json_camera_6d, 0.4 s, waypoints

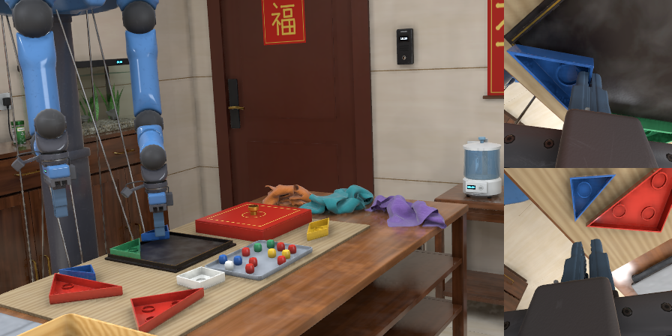R -482 110 1682, 7 98 18, 46 13 -88, 9. L -272 188 1968, 6 98 18, 18 17 -97, 2. Base. Camera 1386, -6 -98 -18
{"right": {"position": [-0.482, 0.110, 1.682], "rotation": [0.885, -0.139, 0.444, 0.460, 0.128, -0.878], "gripper": 0.009}, "left": {"position": [-0.272, 0.188, 1.968], "rotation": [0.982, -0.093, 0.167, 0.181, 0.165, -0.970], "gripper": 0.002}, "base": [0.000, 0.000, 0.000]}

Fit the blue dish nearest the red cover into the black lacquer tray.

{"right": {"position": [-0.482, 0.110, 1.682], "rotation": [0.885, -0.139, 0.444, 0.460, 0.129, -0.878], "gripper": 0.009}, "left": {"position": [-0.273, 0.197, 1.970], "rotation": [0.981, -0.096, 0.169, 0.183, 0.166, -0.969], "gripper": 0.000}, "base": [0.000, 0.000, 0.001]}
